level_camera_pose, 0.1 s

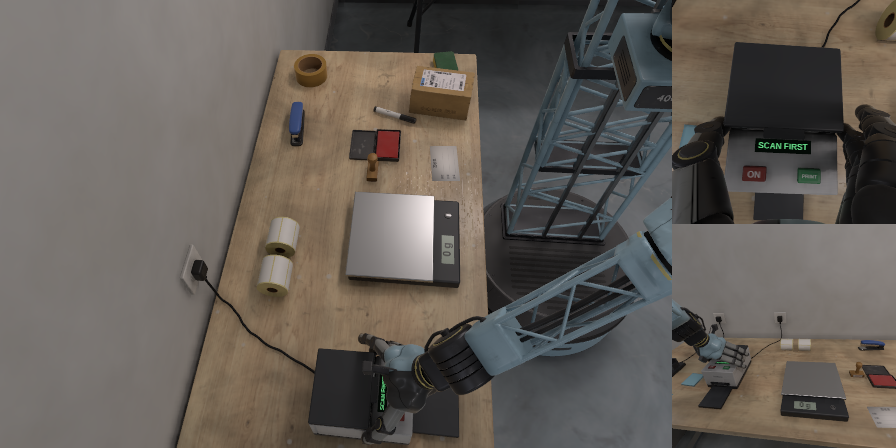R 8 1028 267, -50 86 6, 11 0 99, 146, tips 0 -86 176, 30 100 173, 0 84 178, -30 100 173. Camera 1901, -5 84 54, 100 7 0
R502757317450586506511500599146t500500500i500500500m500500500r500500500

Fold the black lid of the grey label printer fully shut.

R502758317450587506511500599131t500504502m500493502
